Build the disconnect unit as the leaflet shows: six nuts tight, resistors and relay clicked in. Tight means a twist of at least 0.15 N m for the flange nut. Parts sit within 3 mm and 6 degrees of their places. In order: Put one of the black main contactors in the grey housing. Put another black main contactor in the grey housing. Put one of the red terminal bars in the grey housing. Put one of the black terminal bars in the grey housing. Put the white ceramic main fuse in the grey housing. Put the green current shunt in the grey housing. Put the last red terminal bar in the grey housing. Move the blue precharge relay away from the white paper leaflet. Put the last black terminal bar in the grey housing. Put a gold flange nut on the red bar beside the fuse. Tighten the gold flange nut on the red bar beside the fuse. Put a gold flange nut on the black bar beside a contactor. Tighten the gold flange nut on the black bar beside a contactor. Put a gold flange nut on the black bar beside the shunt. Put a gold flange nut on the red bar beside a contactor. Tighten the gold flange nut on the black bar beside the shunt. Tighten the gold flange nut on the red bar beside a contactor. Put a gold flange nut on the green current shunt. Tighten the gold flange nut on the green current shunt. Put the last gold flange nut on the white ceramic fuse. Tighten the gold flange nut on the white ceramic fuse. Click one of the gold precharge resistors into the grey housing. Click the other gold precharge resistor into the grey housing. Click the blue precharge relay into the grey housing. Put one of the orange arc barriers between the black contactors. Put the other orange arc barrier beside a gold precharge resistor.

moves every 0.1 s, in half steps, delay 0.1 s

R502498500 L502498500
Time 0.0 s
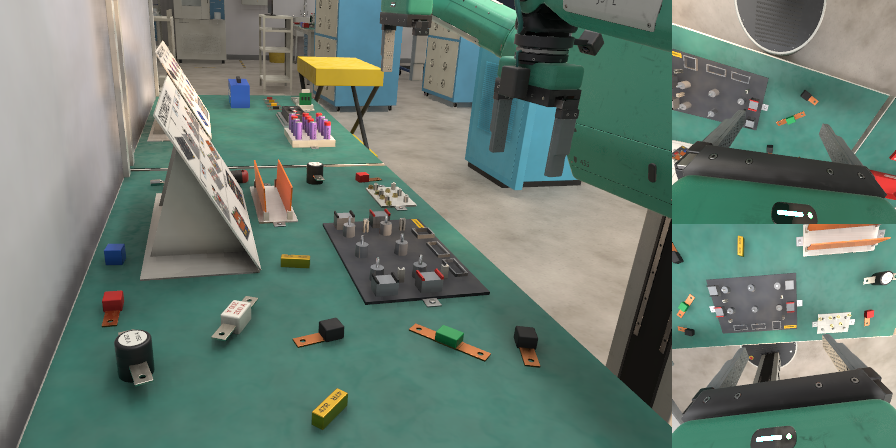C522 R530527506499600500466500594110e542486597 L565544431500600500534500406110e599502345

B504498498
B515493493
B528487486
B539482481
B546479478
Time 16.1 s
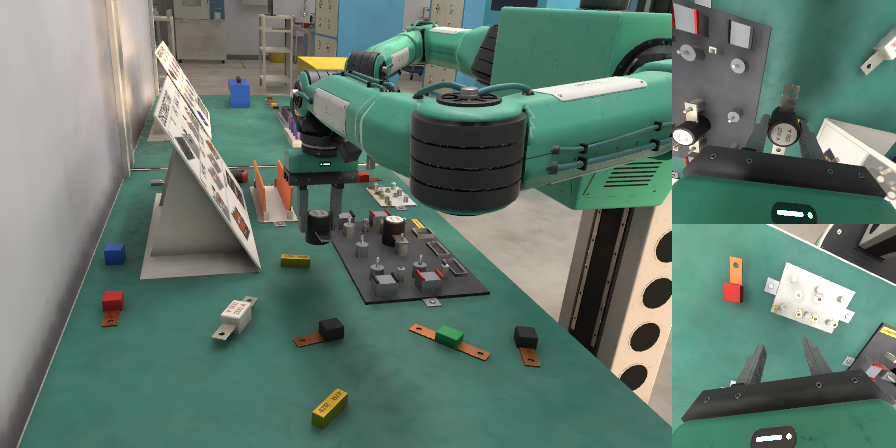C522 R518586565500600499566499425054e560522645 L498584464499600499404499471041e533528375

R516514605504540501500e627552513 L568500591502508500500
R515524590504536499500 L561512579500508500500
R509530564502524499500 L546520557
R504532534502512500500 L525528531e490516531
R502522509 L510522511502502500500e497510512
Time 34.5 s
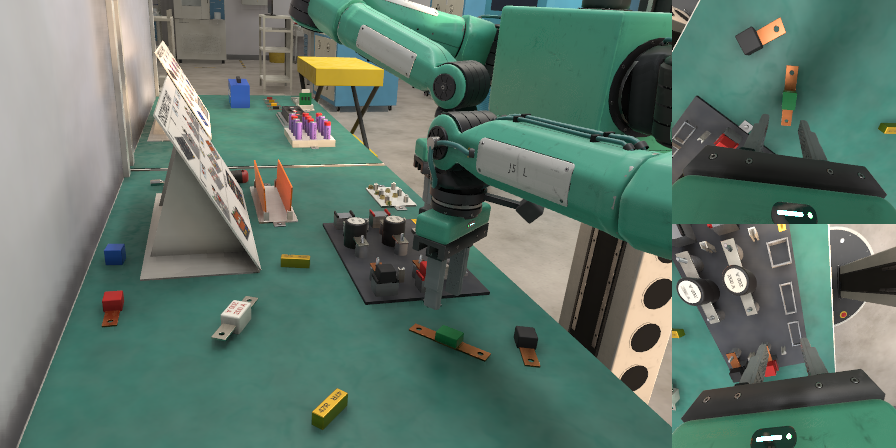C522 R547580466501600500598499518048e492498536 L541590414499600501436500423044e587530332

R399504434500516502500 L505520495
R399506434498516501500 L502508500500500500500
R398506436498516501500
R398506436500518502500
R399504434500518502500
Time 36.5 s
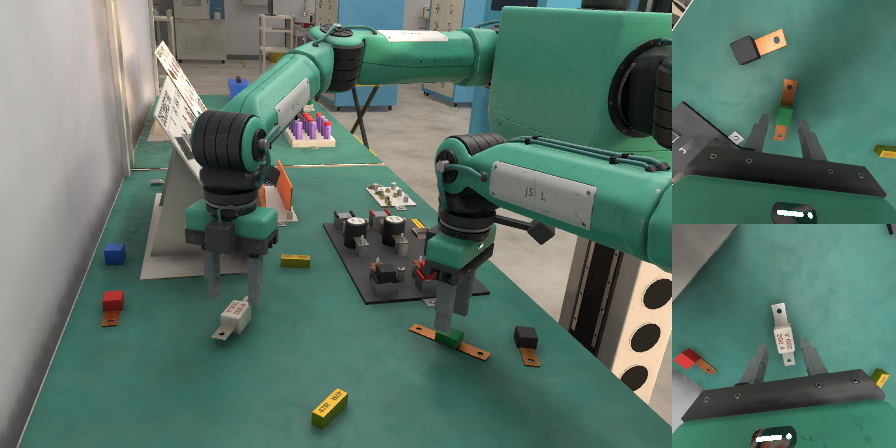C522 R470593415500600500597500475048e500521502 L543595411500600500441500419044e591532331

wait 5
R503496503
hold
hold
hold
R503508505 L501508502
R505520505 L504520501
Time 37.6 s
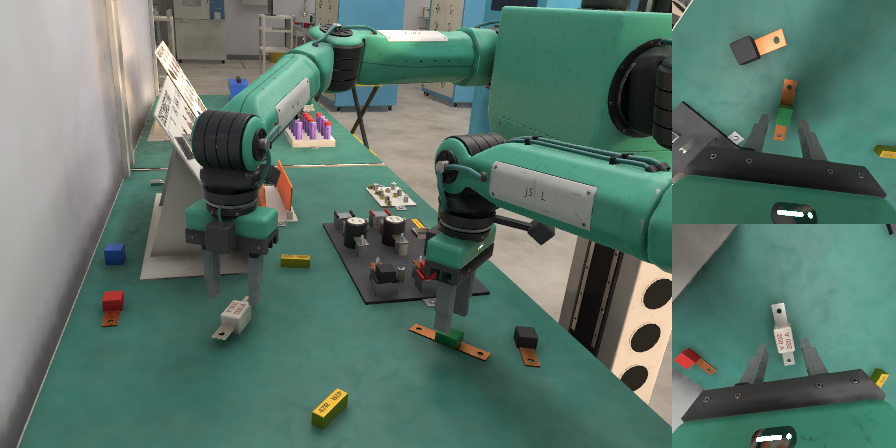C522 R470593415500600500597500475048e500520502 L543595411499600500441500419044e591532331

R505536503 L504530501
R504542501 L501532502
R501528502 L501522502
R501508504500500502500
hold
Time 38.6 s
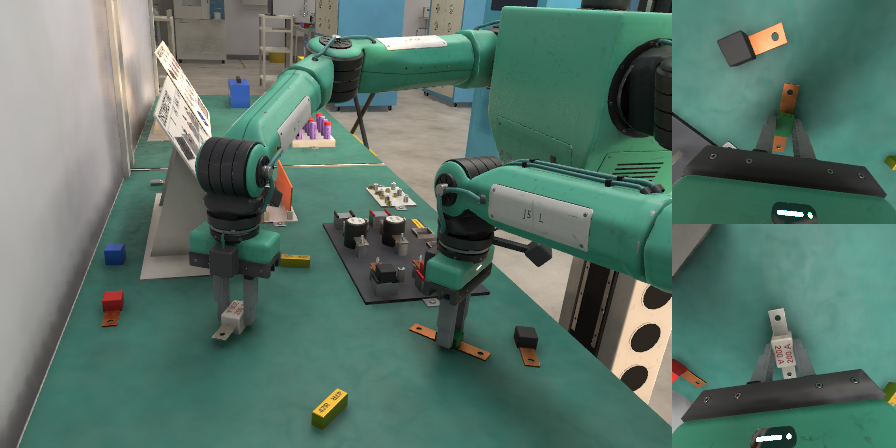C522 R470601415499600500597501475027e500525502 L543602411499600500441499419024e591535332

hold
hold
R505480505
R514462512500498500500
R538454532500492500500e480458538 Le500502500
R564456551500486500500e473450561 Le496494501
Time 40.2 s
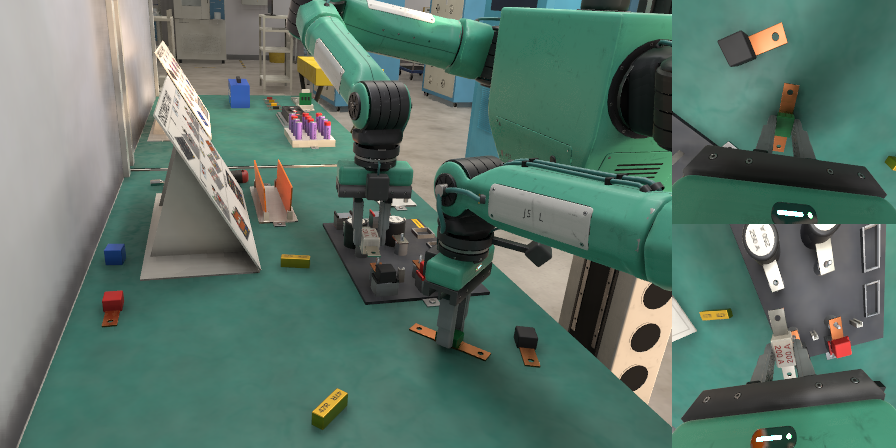C522 R520586454499600500599501511027e491503537 L543602411499600500441500419023e591534332

R579502563500484500500
R568514552500486500500
R543524533
R521524515500496498500
R507516506
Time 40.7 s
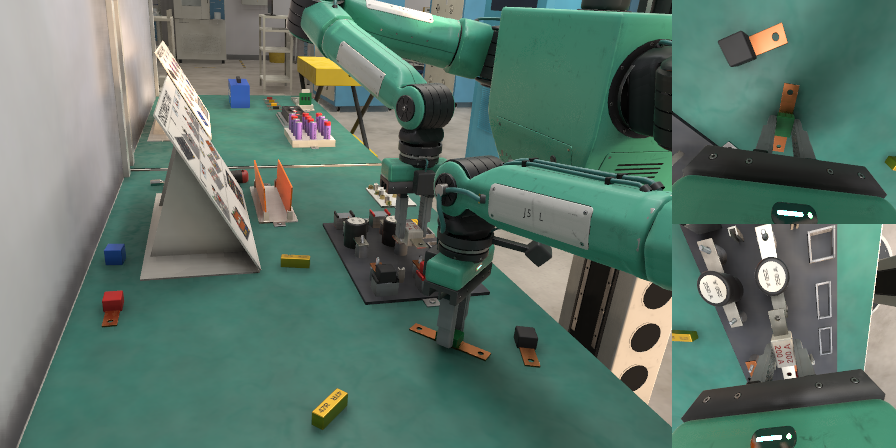C522 R536589467499600500597501522027e491503542 L543602411499600500441500419023e591534332

hold
hold
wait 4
R502502500500500502500
R502506500e499500494
R502514500e500504492
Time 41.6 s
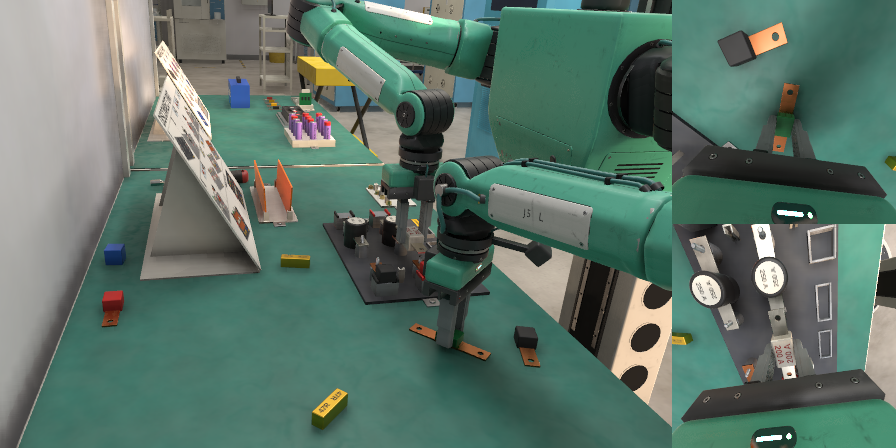C522 R537591467499600500597501523027e490505542 L543602411499600500441500419023e591534332

R501520502
R501522502
R501516502
R501508502
hold
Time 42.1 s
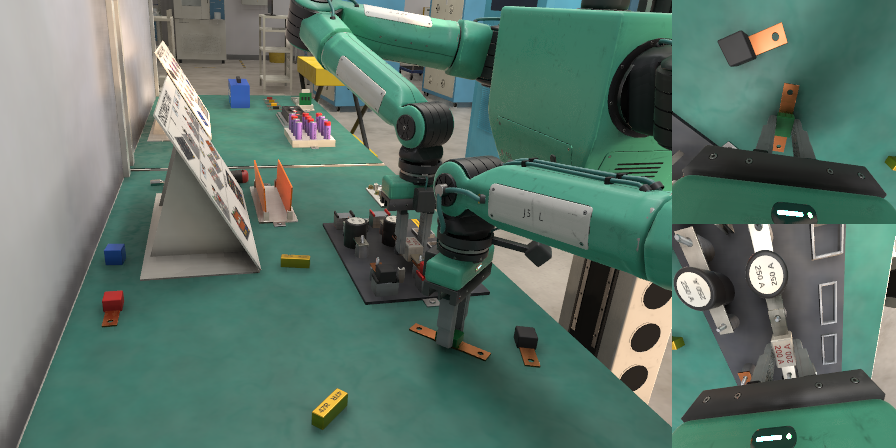C522 R537596467499600500597501523027e490507540 L543602411499600500441500419023e591534332

hold
R501500502500500500513
hold
hold
hold
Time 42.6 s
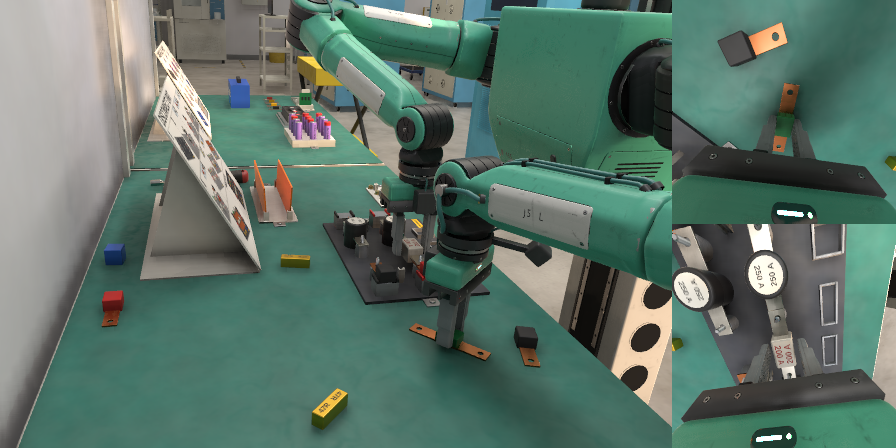C522 R537597467499600500597501523040e490507540 L543602411499600500441500419023e591534332

R502488500 L500486502
R502468500 L499464504500502500500
R496450517 L492446523500508500500
R487442546500502500500 L477434552500520500500
R475450578 L462438581498530500500
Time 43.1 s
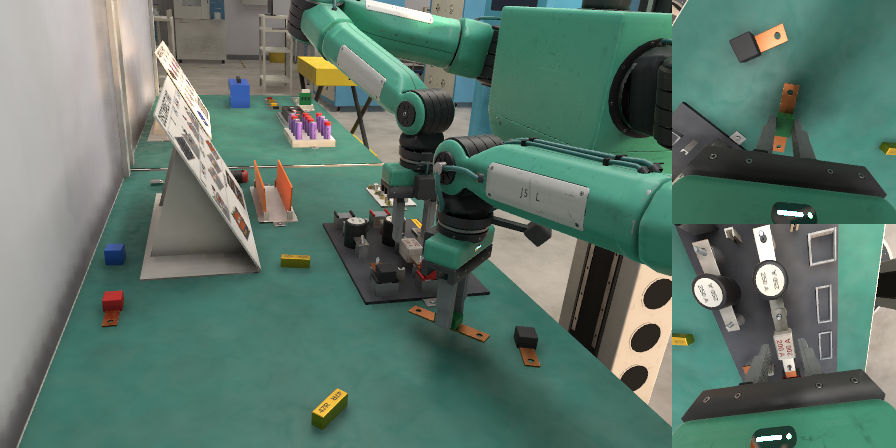C522 R536589469499600500597501523040e490504542 L542594413499600501438500422023e589532332

R465466601500504500500e514472627 L452452604498538500500e369486565
R464482615500504500500e524484640 L450464613500542500500e368488577
R463488619500504500500e535494651 L447468615500544502500e374490586
R462490620500504500500e548504656 L447472615501542502500e384492595
R462492622502504500500e563510655 L450478613502542500500e400492599
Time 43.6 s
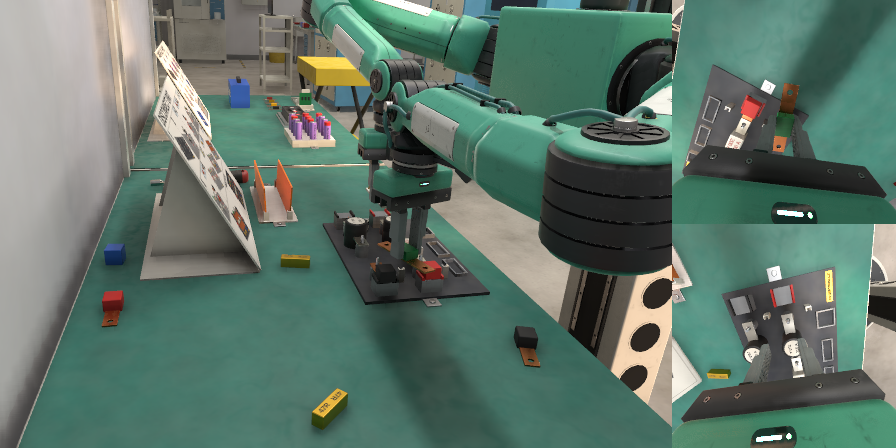C522 R526582497499600499598501520040e496498577 L528583442499600500414499450023e556529349

R462492622502504500500e578514651 L456494603500538500500e417500593
R462494622502504499500e592522646 L463516586500532502500e437512579
R460492620502504500500e604528639 L474532557501522502500e464520555
R461492618502504500500e612534624 L487536526501510502500
R464490615502504500500e613536602 L499528504
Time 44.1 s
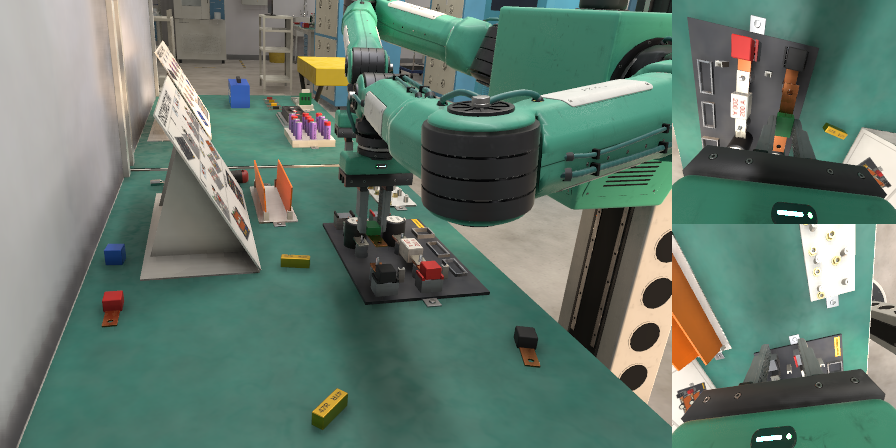C522 R515581531499600499599501516040e518503617 L518586464499600500403499476023e535529372

R466492605502504500500 L503512497
R471494586502504500500 L503502497500500500500
R479496559
R488496532
hold
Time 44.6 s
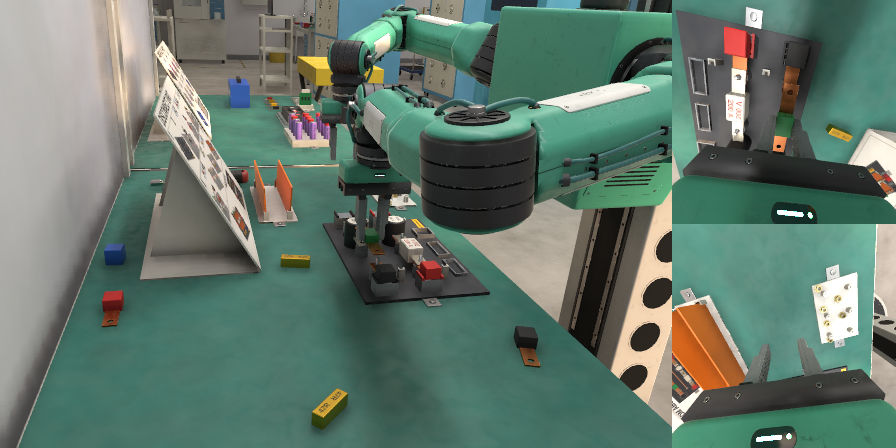C522 R507579553500600499599501513040e544513638 L518589464499600500403499476023e535532372

R500498500
hold
hold
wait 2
R501498496 L503498495
R501498494
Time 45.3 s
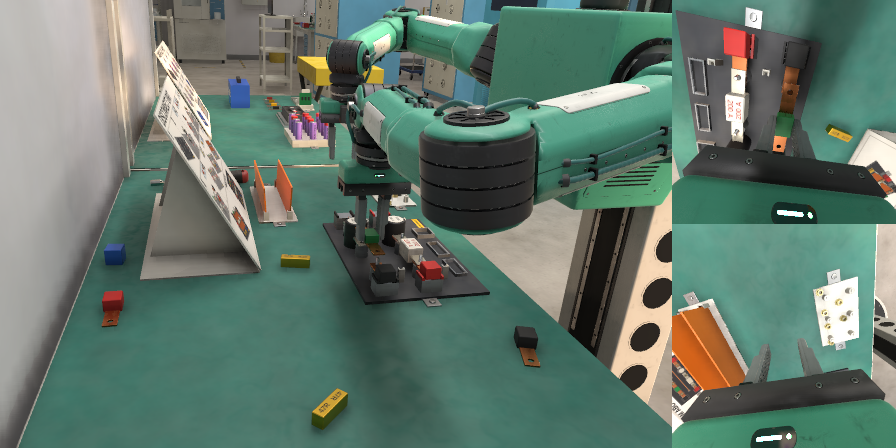C522 R507579554499600500599501513040e545513638 L518589464499600500403499476023e535532372

hold
hold
hold
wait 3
L502502499
L504508499502502500500
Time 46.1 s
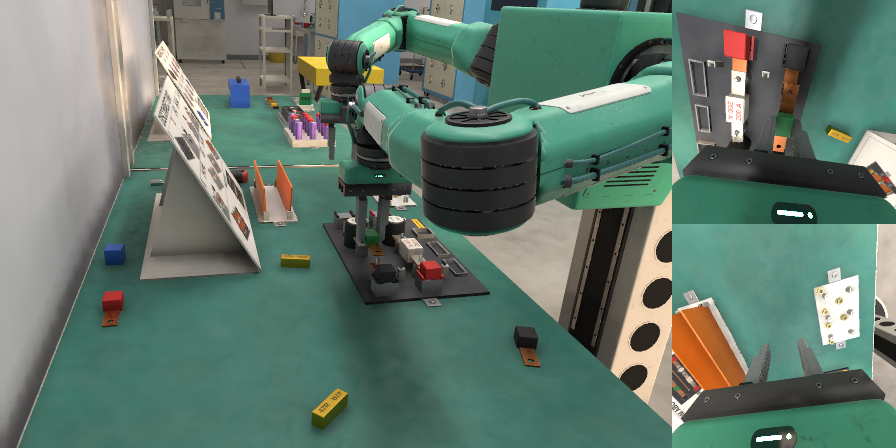C522 R507579553499600500599501513040e544513638 L518589464499600500403499476023e535532372

L505514497
L505520497
L502520499
L502516500
L502508500
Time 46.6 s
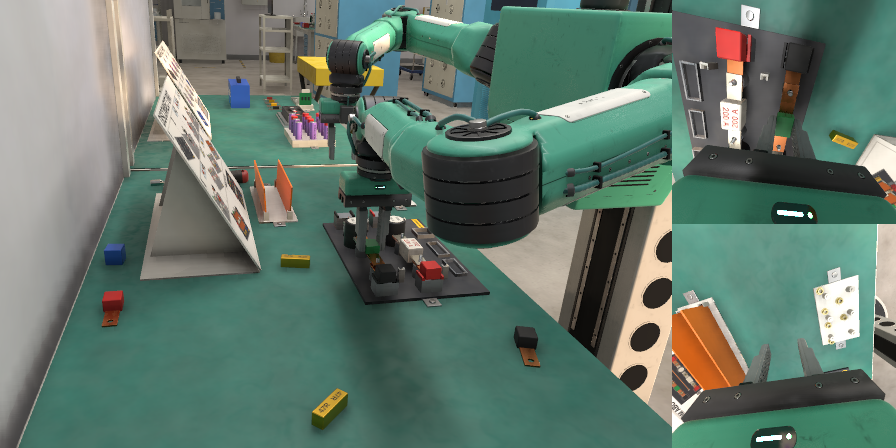C522 R507579553499600500599501513040e544513638 L518593463499600501403499477023e536534371

hold
hold
L502500499500500500523
hold
hold
hold
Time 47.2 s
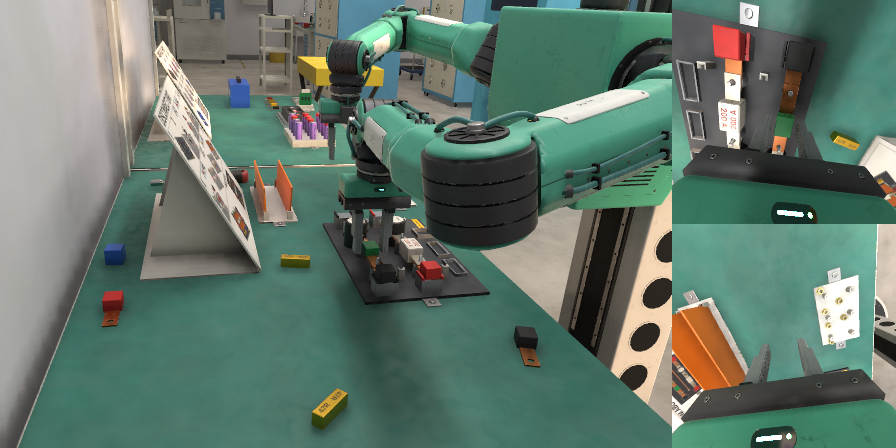C522 R507580553499600500599501513040e544513638 L518594464499600501403499477046e536535372

L502494499
L502478499
L497458495
L470442487500500502500
L440434475499498504500
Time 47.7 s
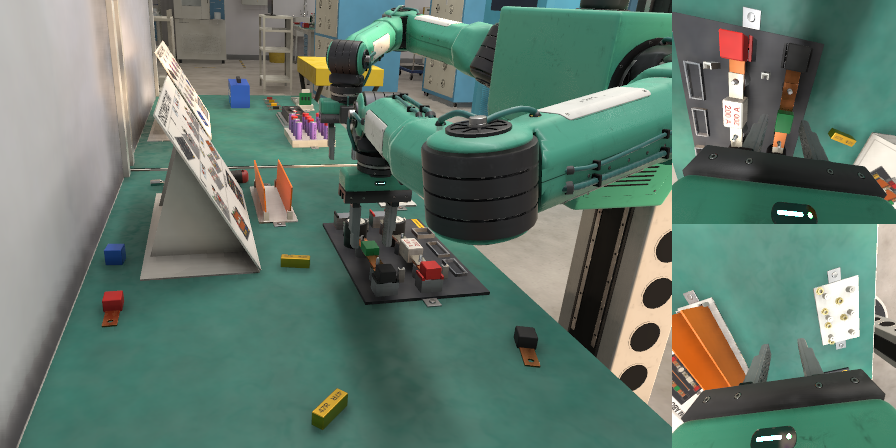C522 R507580553499600500599501513040e544513638 L518590463499600501403499477046e536533371

L414440463499498506500
L401450457499498506500e504466491
Re498496500 L392456453498498508500e499466496
L388460452498500508500
L388460452498500508500
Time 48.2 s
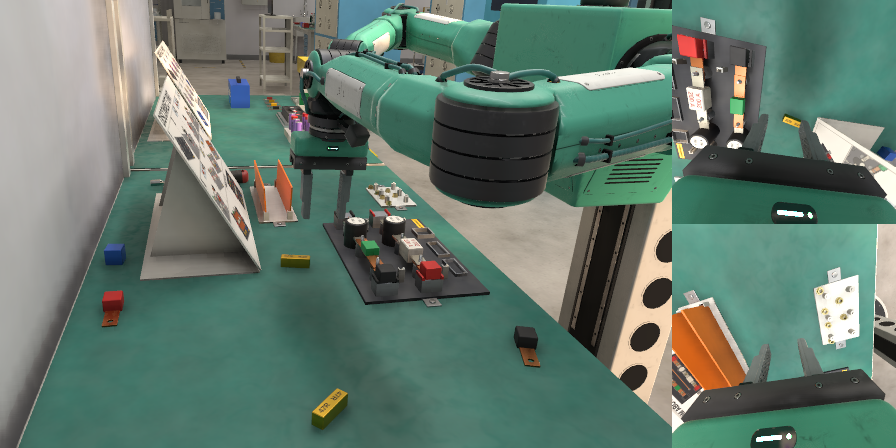C522 R507579553499600500599501513040e544512638 L495575454494600500403495476046e537523369

L386456452498498510500
L387458450496498509500
L387458450496498509500e483472529
L388460452498498510500
L386458452498498510500
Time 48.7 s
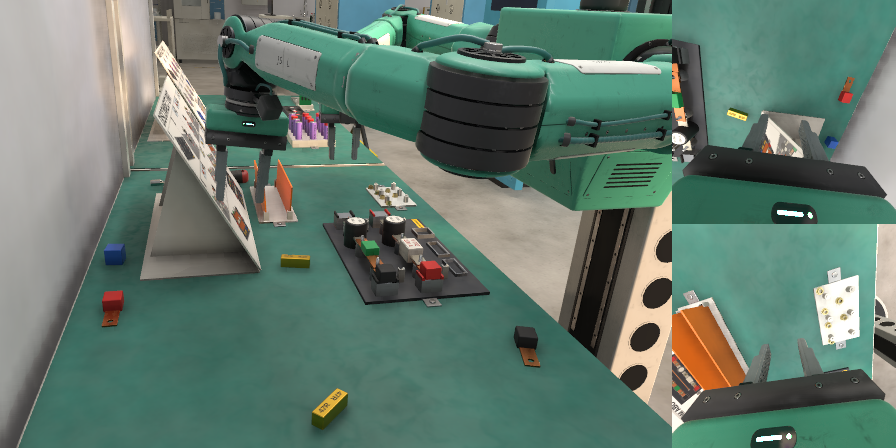C522 R507580553499600500599501513040e544513638 L464564441488599498404488475046e534517374

L386460452498498510500
L386464452e470480565
L392476455496500507500
L398490461
L427524472
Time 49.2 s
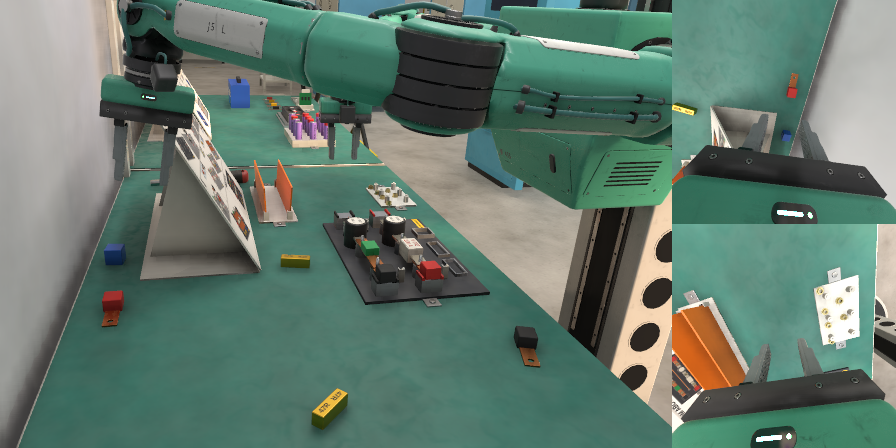C522 R507579553499600500599501513040e544512638 L434555429483598496405482474046e526512388

L461556484
L485562492
L497546495
L502524499
L504508501
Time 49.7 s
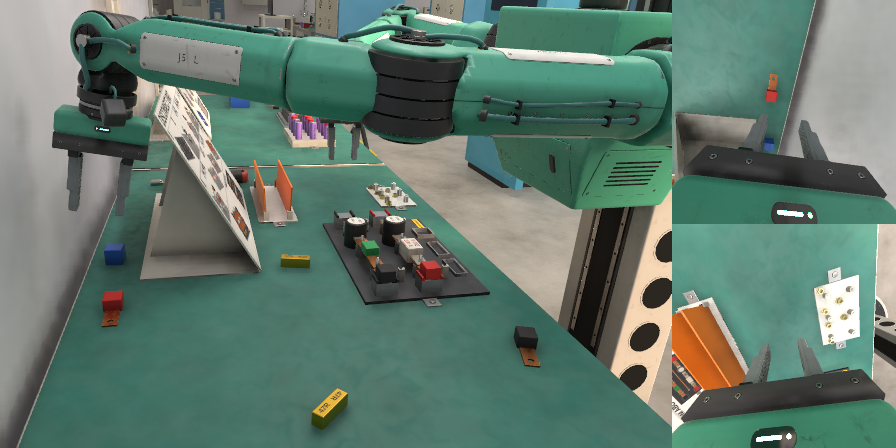C522 R507579553499600500599501513040e544512638 L423566424482598495405481474046e522518399

hold
hold
hold
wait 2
L504514499
L504534499
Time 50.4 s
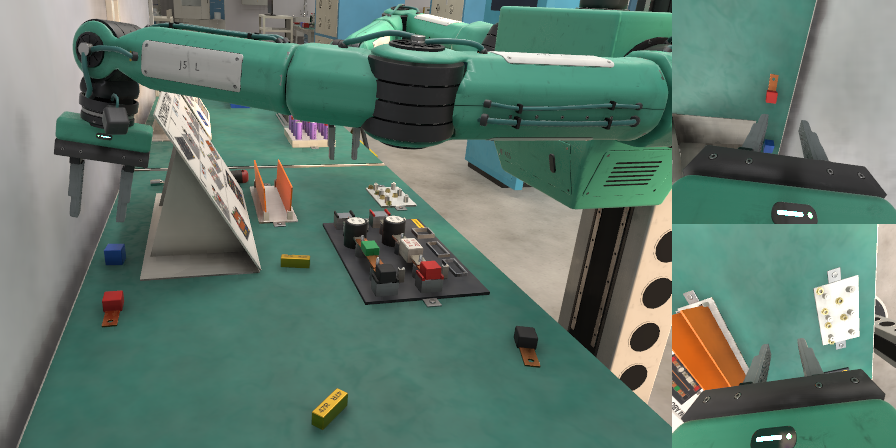C522 R507579553499600500599501513040e544512638 L423567425481598495405481474046e522519399

L504562499e499530506
L504580499e501538506
L504586499e502544509
L504576499501498502500
L504554501
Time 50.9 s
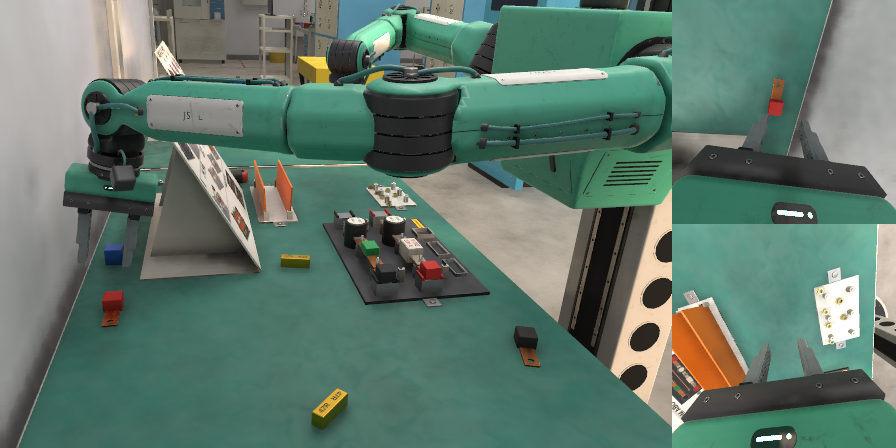C522 R507579553499600500599501513040e544512638 L423586425481598495405481474046e522527399

L504534499
L504514499
hold
hold
hold
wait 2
